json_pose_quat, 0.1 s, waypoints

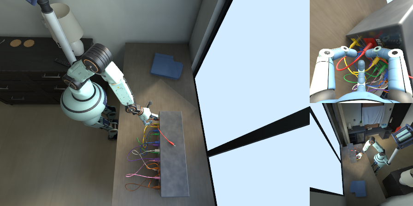R 439 -280 166, 56 -18 -81, 13 -95 30, 24, tips 0 -20 132, 17 10 132, -18 10 132. Base. Camera 324 -648 1208, 13 43 -89, 98 -20 5
{"arm": {"position": [0.439, -0.280, 0.166], "rotation": [0.127, 0.945, 0.106, 0.283], "gripper": 0.024, "thumb": [0.000, -0.020, 0.132], "index": [0.017, 0.010, 0.132], "middle": [-0.018, 0.010, 0.132]}, "base": [0.000, 0.000, 0.000]}

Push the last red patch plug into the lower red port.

{"arm": {"position": [0.422, -0.277, 0.175], "gripper": 0.023, "index": [0.016, 0.009, 0.132], "middle": [-0.017, 0.010, 0.132]}, "base": [0.000, 0.001, 0.000]}
